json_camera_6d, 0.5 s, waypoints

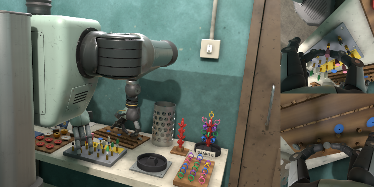R -54 204 1318, -8 96 25, -74 -23 64, 18, tips 0 -19 129, 23 103 129, 0 16 131, -23 102 130. L -237 205 1072, 4 99 17, -39 -14 91, 8, tips 0 14 128, 23 -77 145, 0 -11 130, -23 -77 145. Base. Camera 500, 5 -97 -22
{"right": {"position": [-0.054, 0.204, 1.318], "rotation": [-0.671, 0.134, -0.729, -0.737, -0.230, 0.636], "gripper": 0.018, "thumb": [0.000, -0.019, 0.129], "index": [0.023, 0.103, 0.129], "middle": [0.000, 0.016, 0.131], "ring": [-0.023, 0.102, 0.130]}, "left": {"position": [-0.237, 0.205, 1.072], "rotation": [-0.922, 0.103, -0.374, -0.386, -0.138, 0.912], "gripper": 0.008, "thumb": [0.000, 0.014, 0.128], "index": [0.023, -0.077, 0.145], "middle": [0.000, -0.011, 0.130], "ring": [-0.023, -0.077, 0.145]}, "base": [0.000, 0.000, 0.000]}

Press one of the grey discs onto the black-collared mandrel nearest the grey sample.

{"right": {"position": [-0.056, 0.205, 1.319], "rotation": [-0.669, 0.131, -0.732, -0.738, -0.232, 0.633], "gripper": 0.000, "thumb": [0.000, -0.016, 0.127], "index": [0.023, 0.100, 0.132], "middle": [0.000, 0.009, 0.128], "ring": [-0.023, 0.100, 0.131]}, "left": {"position": [-0.237, 0.206, 1.073], "rotation": [-0.921, 0.103, -0.375, -0.386, -0.137, 0.912], "gripper": 0.019, "thumb": [0.000, 0.021, 0.129], "index": [0.023, -0.085, 0.141], "middle": [0.000, -0.018, 0.130], "ring": [-0.023, -0.085, 0.141]}, "base": [0.000, 0.000, 0.001]}
